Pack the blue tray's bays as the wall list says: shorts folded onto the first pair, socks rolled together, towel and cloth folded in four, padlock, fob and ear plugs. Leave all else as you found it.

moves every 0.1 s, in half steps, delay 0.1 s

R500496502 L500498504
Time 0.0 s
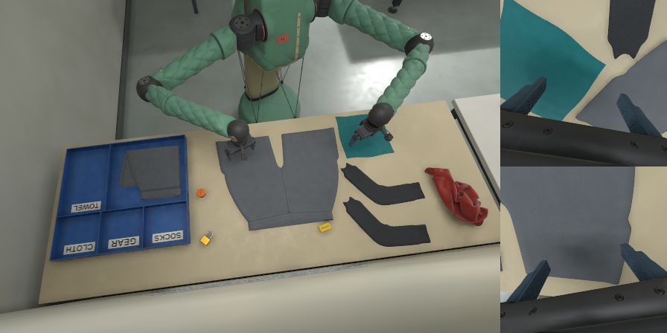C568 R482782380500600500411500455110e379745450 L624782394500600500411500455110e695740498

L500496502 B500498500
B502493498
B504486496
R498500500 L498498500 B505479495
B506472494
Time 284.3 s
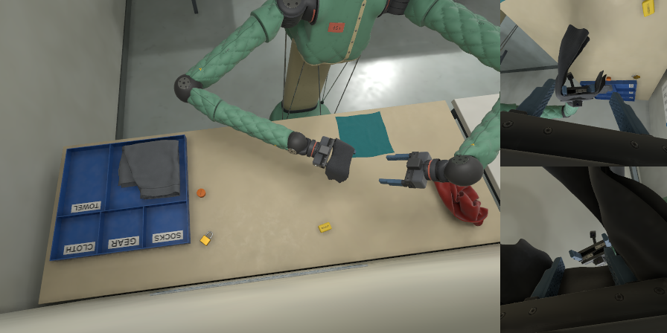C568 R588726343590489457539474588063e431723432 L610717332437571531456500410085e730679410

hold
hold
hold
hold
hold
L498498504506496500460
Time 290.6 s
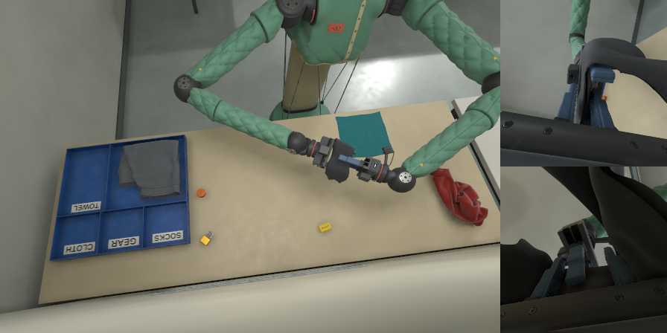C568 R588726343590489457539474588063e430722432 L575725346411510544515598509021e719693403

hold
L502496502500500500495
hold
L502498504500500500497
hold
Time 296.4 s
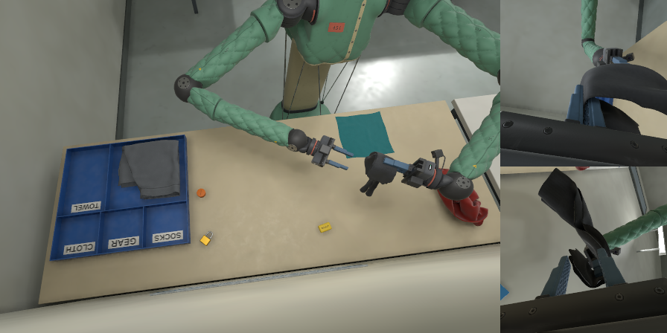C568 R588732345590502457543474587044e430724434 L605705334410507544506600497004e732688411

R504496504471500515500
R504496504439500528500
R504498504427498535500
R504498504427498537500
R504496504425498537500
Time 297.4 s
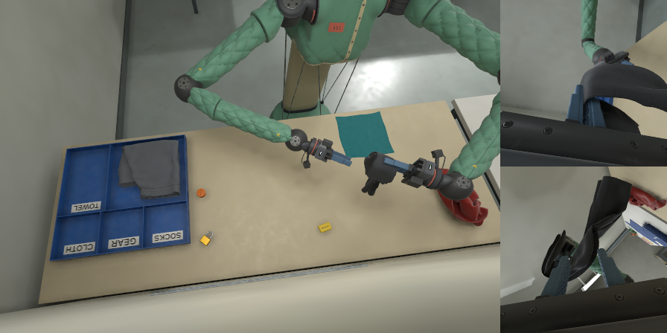C568 R588732345590503457524580555044e430724433 L605705334410507544506600497004e732688411

R502498504427498535500
R502498504429498535500
R502496502427498535500
R502498502427498537500
R502496504427498537500
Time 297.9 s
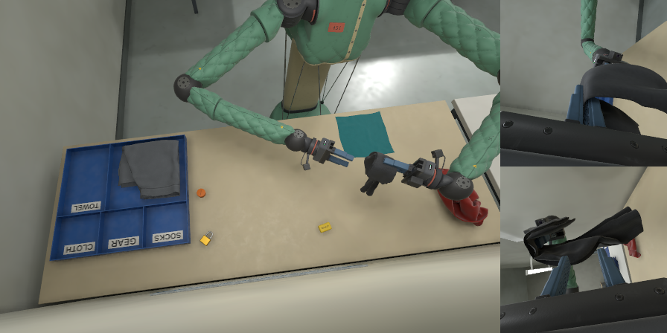C568 R588732345590502457493599490044e430723433 L605705334410507544506600497004e732688411

R506494506427496535500e510526496
R508494506427496535500e514548499
R506496504427498535500e514554501
R504496504427500535500
R506498506439500530500
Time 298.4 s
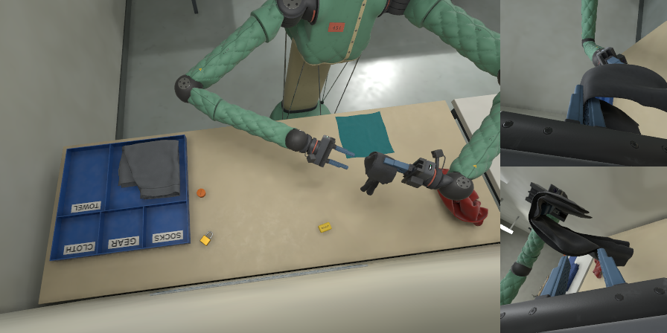C568 R589731345590503458466564431044e430726434 L605705334410507544506600497004e732688411

R508494508447500526500e507480482
R508496508457500522500e505464476
R506496508465500517500
R504498506469500515500
R504498504471500515500
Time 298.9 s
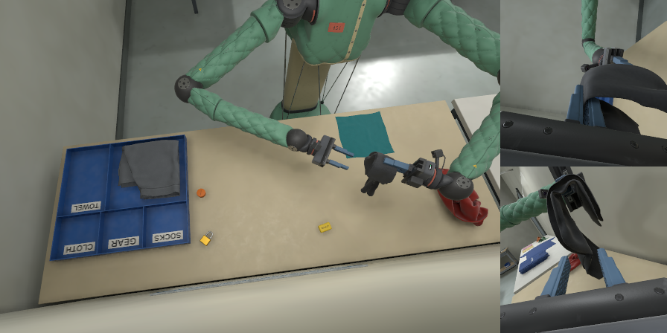C568 R588731345590503457457516411044e430726434 L605705334410507544506600497004e732688411

R504496504480500511500
hold
hold
hold
L500504512
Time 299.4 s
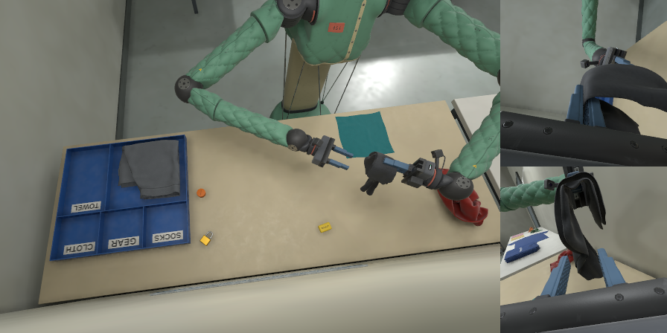C568 R588732345590504456456500410044e430726434 L605705334410507544506600497004e732688411

L499512522e496510498
Re505482484 L499520532e498512500
L497524538
L495522538
L495524538
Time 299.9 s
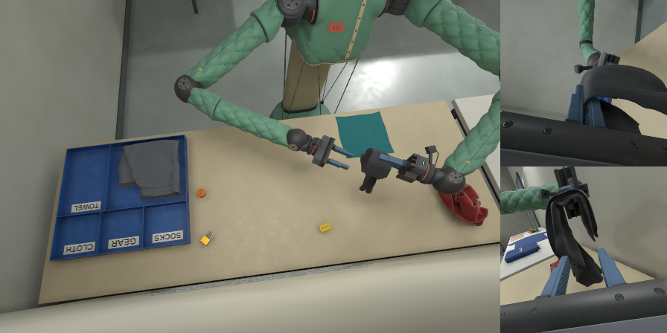C568 R588731345590503456456500410044e430725434 L604710341410507544506600497004e735689413

L493516536
L493510534
L491502532
L487498528
L481496525e488504490
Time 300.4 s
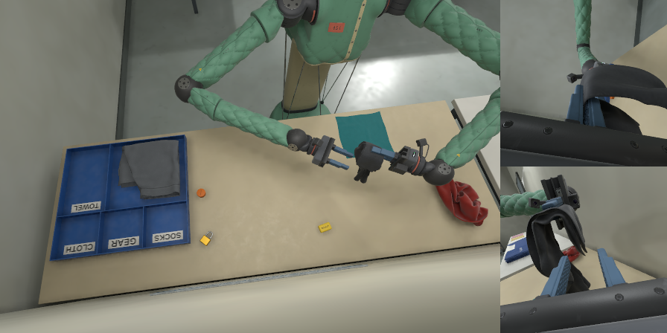C568 R588732345590504456456500410044e430725434 L601714350410507544506600497004e739692416

Re507486486 L473496525e482502487
L465496523e477506483
Re507492486 L459498520e471508479
L461494515
L464494513
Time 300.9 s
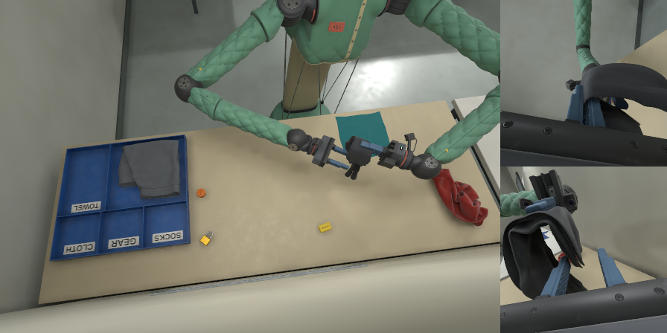C568 R588732345590503456456500410044e430725434 L591714355410507544506600497004e736691414

L472494511
L482496509
L492496506
hold
hold
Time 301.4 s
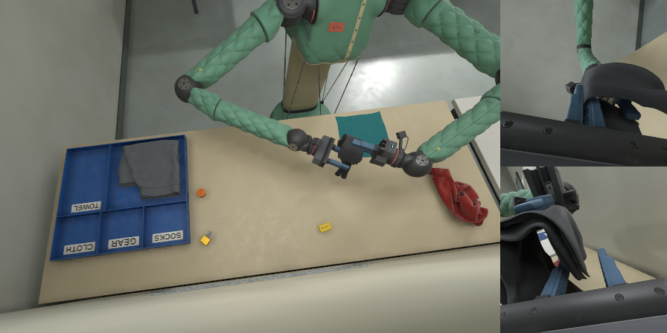C568 R588732345590504456456500410044e430725434 L585713357410507544506600497004e733692412

hold
hold
hold
hold
hold
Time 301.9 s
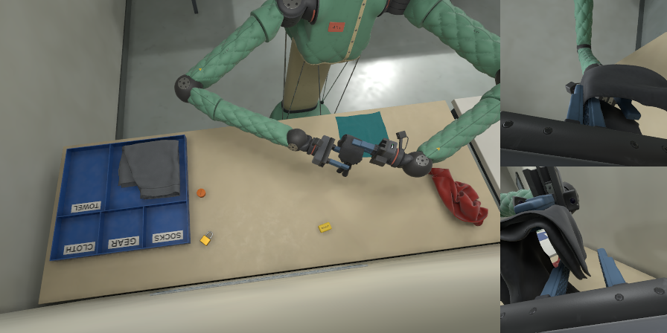C568 R588732345590504456456500410044e430725434 L585713357410507544506600497004e733692412

hold
hold
hold
hold
hold
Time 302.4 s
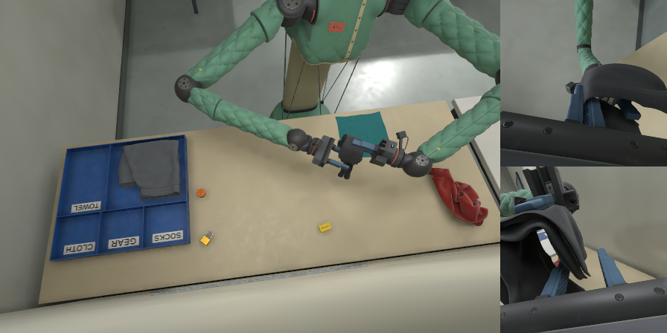C568 R588732345590504456456500410044e430725434 L585713357410507544506600497004e733692412

hold
hold
hold
hold
hold
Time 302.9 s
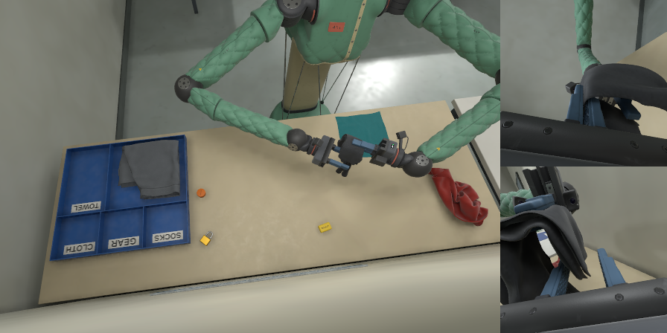C568 R588732345590504456456500410044e430725434 L585713357410507544506600497004e733692412

hold
hold
hold
hold
L502500502
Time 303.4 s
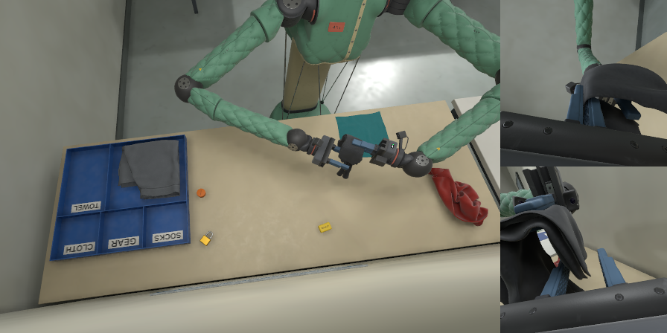C568 R588732345590504456456500410044e430725434 L585713357410507544506600497004e733692412

L502504502
hold
hold
hold
R504496506500500500495
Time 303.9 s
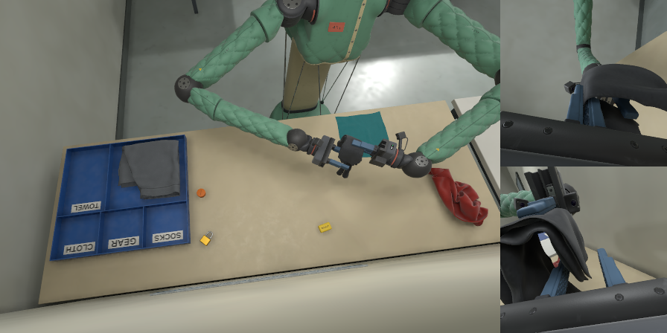C568 R588732345590504456456500410044e430725434 L585714357410507544506600497004e733692412

L502498504
R504498504500500500495
R504498504
R504496504500500500495
hold
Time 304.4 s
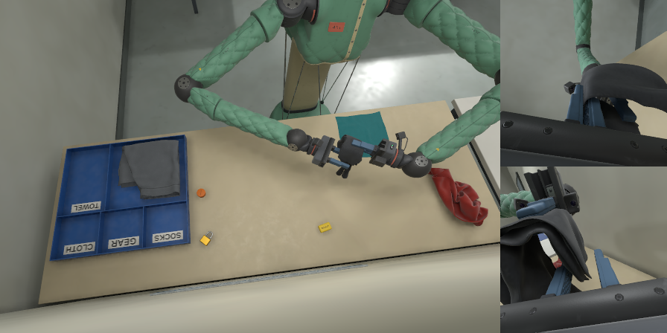C568 R588732345590504456456500410029e430724434 L585715357410507544506600497004e733692412

R504496506500500500495
hold
R504498504498500500495
hold
R504496504500500500495
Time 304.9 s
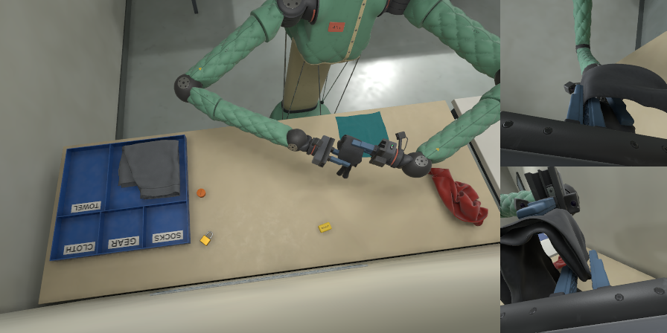C568 R588732345590503457457500410019e430724434 L585715357410507544506600497004e733692412

R504496506
R504496506500500500496
hold
R504498504500500500497
hold
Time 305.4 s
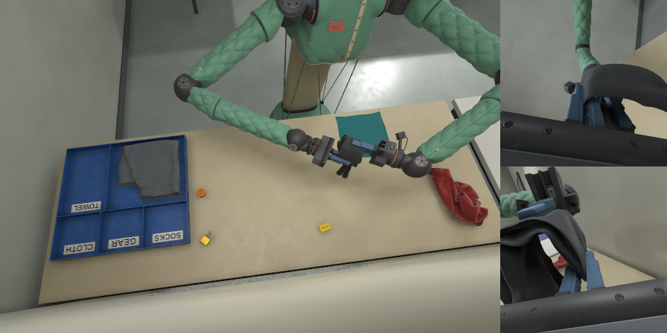C568 R588731345590503457457500410005e430723433 L585715357410507544506600497004e733692412

R506496506500500500497
R506496506
hold
R504498504500500500505
hold
